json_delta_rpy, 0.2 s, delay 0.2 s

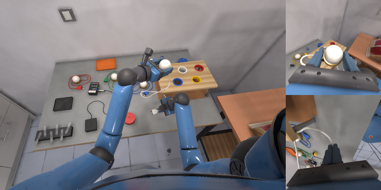R 473 -195 959, 30 28 -91, -93 -13 -34, 6. L 546 -202 1261, 47 -82 -33, -88 -48 -5, 61. Base. Head -11 56. Camera 99 -13 1731, 54 -10 -83, -19 -98 0

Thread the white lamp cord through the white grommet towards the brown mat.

{"right": {"position": {"x": 17.4, "y": 2.6, "z": 20.7}, "rotation": {"roll": -8.1, "pitch": -5.5, "yaw": 8.5}, "grip": 0.00}, "left": {"position": {"x": 6.2, "y": 4.1, "z": 59.0}, "rotation": {"roll": -3.1, "pitch": -3.2, "yaw": 0.2}, "grip": 0.55}}
